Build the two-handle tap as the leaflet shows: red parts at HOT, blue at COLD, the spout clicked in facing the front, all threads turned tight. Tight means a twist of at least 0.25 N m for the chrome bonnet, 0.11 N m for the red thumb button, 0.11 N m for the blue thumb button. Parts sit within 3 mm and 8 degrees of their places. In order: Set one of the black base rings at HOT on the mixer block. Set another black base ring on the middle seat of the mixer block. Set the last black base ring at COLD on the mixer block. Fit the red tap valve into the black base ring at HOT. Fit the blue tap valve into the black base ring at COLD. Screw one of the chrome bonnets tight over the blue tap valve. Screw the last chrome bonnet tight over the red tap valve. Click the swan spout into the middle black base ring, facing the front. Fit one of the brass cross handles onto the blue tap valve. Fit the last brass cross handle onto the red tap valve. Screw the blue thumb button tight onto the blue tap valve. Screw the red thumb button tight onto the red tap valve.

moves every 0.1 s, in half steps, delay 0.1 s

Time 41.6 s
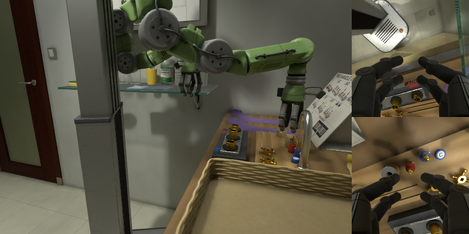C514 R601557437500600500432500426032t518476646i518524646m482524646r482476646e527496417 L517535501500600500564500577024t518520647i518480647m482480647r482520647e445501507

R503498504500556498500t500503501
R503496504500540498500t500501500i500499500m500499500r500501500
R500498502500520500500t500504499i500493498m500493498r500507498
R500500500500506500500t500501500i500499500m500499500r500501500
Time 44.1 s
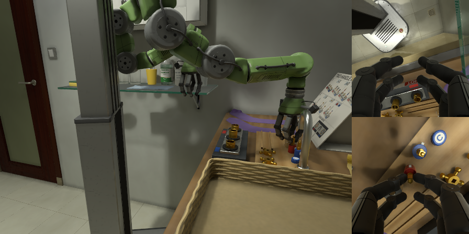C514 R602568438500600500408500462007t518489647i518512647m482512647r482486646e528500418 L517535501500600500564500577024t518520647i518480647m482480647r482520647e445501507

Rt500500499i500500499m500495500r500504500
Ri500500499m500495500r500504500
Rm500496500r500504500
Rr500505500
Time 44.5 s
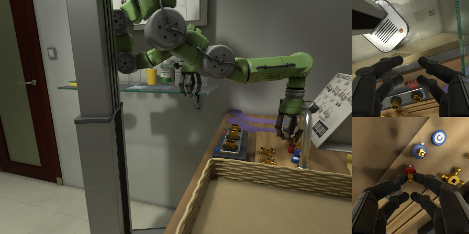C514 R602568438500600500408500462006t518489647i518512647m482506647r482491646e528500418 L517535501500600500564500577024t518520647i518480647m482480647r482520647e445501507

Rt500502499i500496498m500496498r500503498
Rt500509496i500487494m500487493r500512494
Rt500515493i500479489m500478487r500520488
Rt500516492i500477488m500476486r500523487
R498494498i500478489
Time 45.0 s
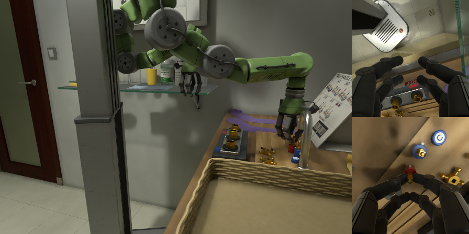C514 R602568438500600500408500462003t518491646i518510645m482504646r482493646e528500418 L517535501500600500564500577024t518520647i518480647m482480647r482520647e445501507

R498480500r500522488
R496462503500504498500
R486448513500520498500
R472444525500540500500
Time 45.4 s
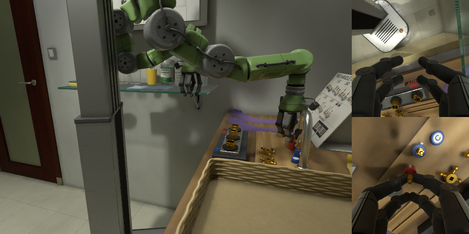C514 R602564439500600500407500463002t518491646i518509645m482504646r482493645e528499418 L517535501500600500564500577024t518520647i518480647m482480647r482520647e445501507

R458450540500564500500
R450460548500584502500
R446470550500596502500
R450474550500600502500
